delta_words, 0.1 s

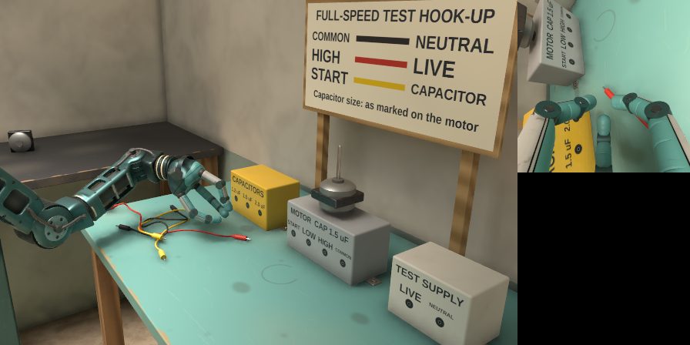R -86 436 1009, 72 62 -31, -57 79 24, 22, tips 0 -20 152, 17 10 152, -16 10 152. Base. Camera 1341, 0 32 95, 100 0 0

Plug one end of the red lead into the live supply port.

R down 18t500500500i500500500m500500500 B500500500
